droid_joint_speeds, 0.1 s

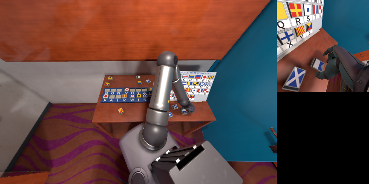R joints 42 59 -38 117 -8 -13 65, 121 -446 47, 1 0 -100, -39 -92 0, 45, tips 15 6 124, 15 88 125, 6 43 74, -10 40 66, -21 40 59. Torso joints 695. Base. Camera 6 116 831, 52 -29 -81, -48 -88 0

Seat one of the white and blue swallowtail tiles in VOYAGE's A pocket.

[-0.06, 0.20, -0.02, -0.05, 0.09, -0.08, 0.01, 0.72, 0.000, 0.000, 0.000, 0.000, 0.000, 0.000, 0.000, 0.000, 0.000, 0.000, 0.000, 0.000, 0.000, 0.000, 0.000, 0.000, 0.000, 0.000, 0.00]
